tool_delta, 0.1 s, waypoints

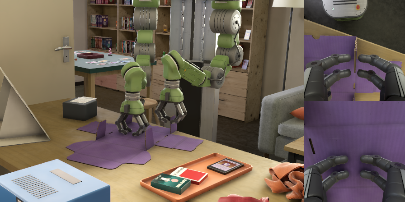R -69 523 1550, 0 100 -1, 89 0 -45, 23, tips 18 -19 131, 18 19 130, -18 19 131, -18 -20 131. L 88 475 1575, 0 100 0, 89 0 -45, 13, tips 18 15 131, 18 -15 131, -18 -14 131, -18 14 131. Base. Camera 1283, 1 24 97, 100 -2 0

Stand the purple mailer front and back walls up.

R503501516500501500506t500498503i500503504m500505503r500499503 L499501502500500500493t500497500i500505500m500505500r500494500 B501500500
